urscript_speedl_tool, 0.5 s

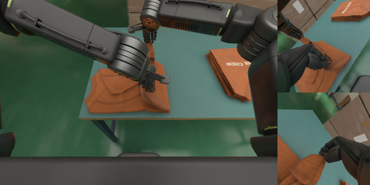R 42 355 492, 14 99 1, -14 1 99, 0, tips 12 46 98, 19 45 105, 2 49 106, -11 41 103, -23 43 92. L 39 355 241, 9 98 -17, -34 -14 -93, 0, tips 13 -32 106, 18 -44 106, 5 -42 106, -11 -39 102, -24 -40 92. Base. Head 0 58. Camera 546, 0 85 53, 100 0 0

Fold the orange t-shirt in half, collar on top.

speedl(in_tool([0.000, 0.000, 0.000, 0.00, 0.00, 0.00]), a=5) # right
rq_move(255) # right
set_thumb([0.000, 0.000, 0.000]) # right
set_index([0.000, 0.000, 0.000]) # right
set_middle([0.000, 0.000, 0.000]) # right
set_ring([0.000, 0.000, 0.000]) # right
set_little([0.000, 0.000, 0.000]) # right
speedl(in_tool([0.000, 0.000, 0.000, 0.00, 0.00, 0.00]), a=5) # left
rq_move(255) # left
set_thumb([0.000, 0.000, 0.000]) # left
set_index([0.000, 0.000, 0.000]) # left
set_middle([0.000, 0.000, 0.000]) # left
set_ring([0.000, 0.000, 0.000]) # left
set_little([0.000, 0.000, 0.000]) # left
set_base([0.000, 0.074, 0.000])
set_head([0.00, 0.00])
